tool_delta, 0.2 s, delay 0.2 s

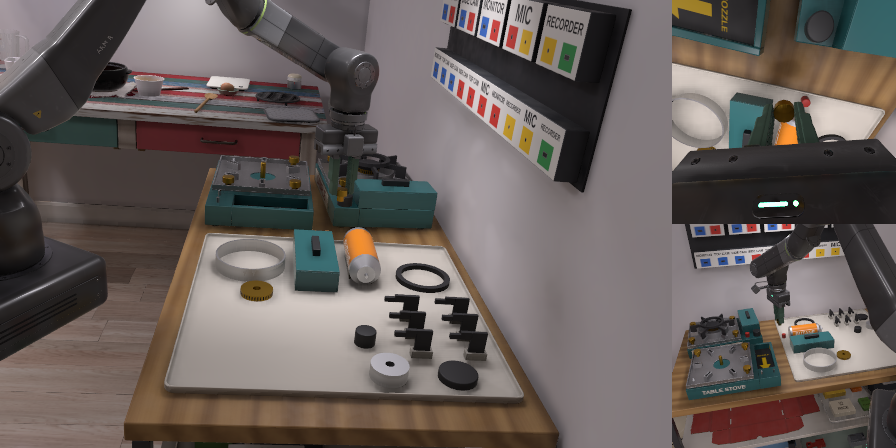R 50 410 1162, 0 100 -1, 93 0 38, 24. Base. Camera 532, 4 39 92, 100 -10 0

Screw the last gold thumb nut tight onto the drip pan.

R604468489501500436476 B500500500
